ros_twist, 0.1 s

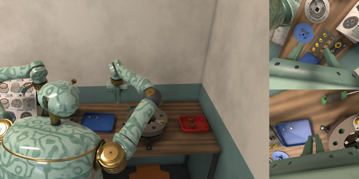R 586 -103 150, 1 1 -100, 27 -96 -1, 10. L 359 200 205, 0 0 -100, 77 64 0, 66. Base. Camera -513 -494 991, 81 22 -55, 27 -96 2

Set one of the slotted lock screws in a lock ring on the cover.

right_twist: {linear: {x: 0.035, y: -0.246, z: 0.007}, angular: {x: 0.01, y: 0.00, z: 0.12}}
right_gripper: {position: 0.007}
left_twist: {linear: {x: 0.000, y: 0.000, z: 0.000}, angular: {x: 0.00, y: 0.00, z: 0.00}}
left_gripper: {position: 0.066}
cmd_vel: {linear: {x: 0.000, y: 0.000}, angular: {z: 0.00}}
